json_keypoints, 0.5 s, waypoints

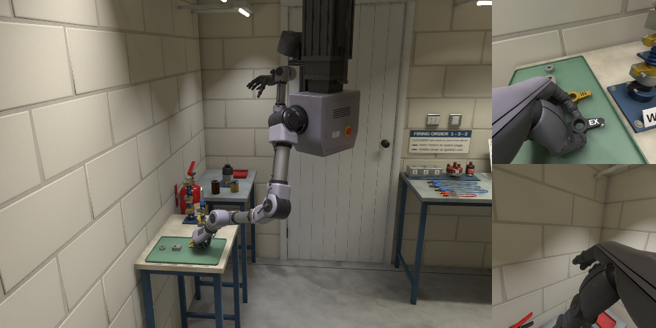R 579 -122 691, 45 50 -74, 89 -24 38, 96, tips 15 -12 123, 26 105 124, 5 106 125, -16 106 122, -40 102 103. L 376 422 18, 26 -35 -90, -68 -72 8, 13, tips 15 -26 124, 22 -63 126, 5 -44 74, -11 -40 66, -27 -38 59. Base. Camera -1016 1383 912, 71 -64 -28, -67 -74 -2
{"right": {"points": [524.4, -181.4, 779.3, 527.1, -107.5, 668.5, 630.5, -135.8, 712.7], "thumb": [15.0, -12.0, 123.1], "index": [25.9, 105.4, 124.4], "middle": [5.0, 106.3, 125.3], "ring": [-16.1, 106.2, 121.7], "little": [-39.7, 102.0, 103.2]}, "left": {"points": [345.2, 464.2, 126.4, 365.3, 410.3, 19.8, 387.6, 433.8, 17.1], "thumb": [14.6, -25.8, 124.3], "index": [21.9, -63.1, 125.5], "middle": [5.0, -43.6, 73.8], "ring": [-11.3, -40.1, 65.6], "little": [-27.1, -37.8, 58.9]}, "base": [0.0, 0.0, 0.000]}

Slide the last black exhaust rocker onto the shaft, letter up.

{"right": {"points": [524.8, -180.8, 778.7, 527.4, -106.8, 667.8, 630.9, -135.1, 712.1]}, "left": {"points": [345.1, 450.2, 186.1, 370.4, 400.6, 79.3, 384.0, 415.2, 77.6], "thumb": [16.6, -43.6, 119.5], "index": [20.8, -45.7, 119.4], "middle": [5.0, -43.6, 68.6], "ring": [-11.4, -40.1, 59.8], "little": [-27.1, -37.8, 54.7]}, "base": [-0.1, 0.0, 0.000]}
